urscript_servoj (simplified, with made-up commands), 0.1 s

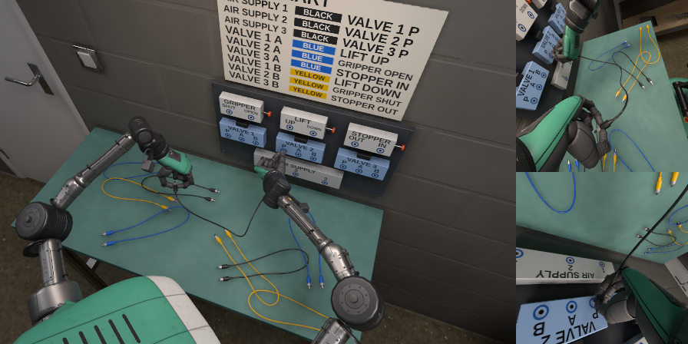R joints 125 28 -112 86 63 -34 -79, 739 -49 230, 100 -2 -1, 0 58 -81, 1, tips 15 40 124, 24 63 125, 6 50 124, -10 42 58, -21 41 53. L joints 112 49 -76 83 108 -96 -19, 530 212 222, -24 20 -95, -46 84 30, 1, tips 18 -35 106, 19 -57 107, 7 -45 63, -10 -43 56, -22 -42 51. Torso joints 178. Base. Camera 52 -222 1104, 56 20 -80, 33 -94 -1
right: servoj([2.1881, 0.4905, -1.9615, 1.4998, 1.1003, -0.6014, -1.3855])
right: rq_move(251)
right: set_thumb([0.015, 0.040, 0.124])
right: set_index([0.024, 0.063, 0.125])
right: set_middle([0.006, 0.050, 0.124])
right: set_ring([-0.010, 0.042, 0.058])
right: set_little([-0.021, 0.041, 0.053])
left: servoj([1.9535, 0.8537, -1.3298, 1.4536, 1.8765, -1.6682, -0.3267])
left: rq_move(252)
left: set_thumb([0.018, -0.035, 0.106])
left: set_index([0.019, -0.057, 0.107])
left: set_middle([0.007, -0.045, 0.063])
left: set_ring([-0.010, -0.043, 0.056])
left: set_little([-0.022, -0.042, 0.051])
set_torso([0.178])
set_base([0.000, 0.000, 0.0000])

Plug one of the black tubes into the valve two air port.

right: servoj([2.1913, 0.4973, -1.9604, 1.5141, 1.0913, -0.6059, -1.3751])
right: rq_move(208)
right: set_thumb([0.015, 0.030, 0.124])
right: set_index([0.023, 0.062, 0.125])
right: set_middle([0.007, 0.064, 0.126])
right: set_ring([-0.010, 0.041, 0.063])
right: set_little([-0.021, 0.040, 0.057])
left: servoj([1.9542, 0.8547, -1.3293, 1.4558, 1.8770, -1.6686, -0.3255])
left: rq_move(255)
left: set_thumb([0.019, -0.043, 0.103])
left: set_index([0.020, -0.049, 0.102])
left: set_little([-0.021, -0.041, 0.051])
set_base([0.000, 0.000, -0.0001])
